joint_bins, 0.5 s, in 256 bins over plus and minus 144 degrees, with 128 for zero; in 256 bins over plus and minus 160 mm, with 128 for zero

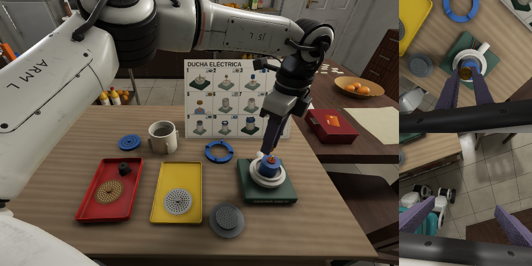R joints 7 137 24 105 -35 101 -152, 301 -322 403, 0 0 -100, 0 -100 0, 128. L joints 111 5 -114 64 -62 81 125, 540 30 161, -1 1 -100, 96 -29 -1, 25. Torso joints 371. Base. Head 27 41. Camera 145 38 508, 67 34 -66, 45 -89 0

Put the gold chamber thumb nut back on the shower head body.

128 128 128 128 128 128 128 255 127 125 127 125 129 127 137 0 128 128 128 128 128 128
